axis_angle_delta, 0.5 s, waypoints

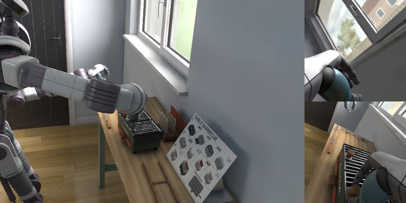R 614 -154 159, 0 1 -100, 42 91 1, 17, tips 20 32 153, 25 85 154, 9 55 87. L 649 550 184, 60 41 -69, -56 -40 -73, 24, tips 22 -36 153, 30 -80 155, 6 -81 155. Base. Camera 43 -1601 1053, 38 82 -43, 92 -39 7

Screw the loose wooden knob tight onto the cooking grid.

right position: 0.0 0.0 0.1; rotation: 0.31 -0.11 -0.94 0.9; gripper: 0.0; thumb: -1.2 1.7 -0.1; index: 1.4 -1.6 -0.2; middle: 0.0 0.0 0.0
left position: 0.0 0.0 -0.1; gripper: 2.5; thumb: 0.0 0.0 0.0; index: 0.0 -0.1 0.0
base: 0.0 0.0 0.0
